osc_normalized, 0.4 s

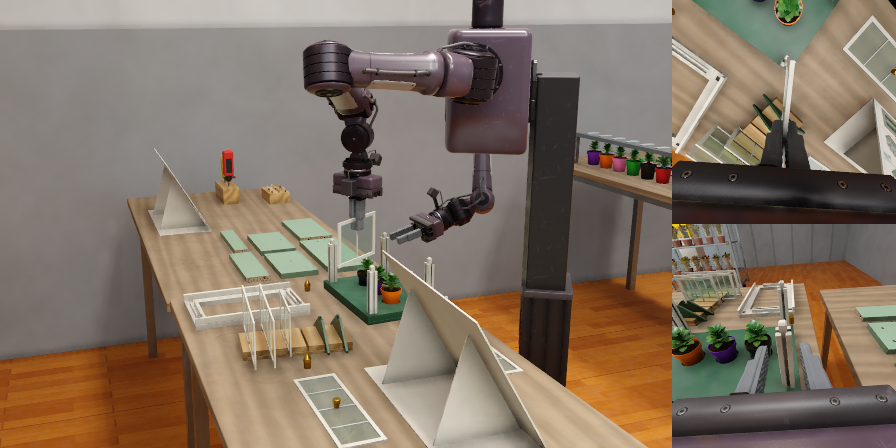R 294 -277 128, 78 56 -26, 59 -81 0, 34. L 331 107 265, 0 0 -100, -91 40 0, 3. Base. Camera -29 1832 732, 22 -94 -26, -97 -23 -1

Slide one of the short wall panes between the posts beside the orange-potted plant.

[0.000, 0.000, 0.000, 0.000, 0.000, 0.000, 0.38, -0.273, -0.315, 0.081, 0.000, 0.002, -0.437, 1.00, 0.000, 0.000, 0.000]
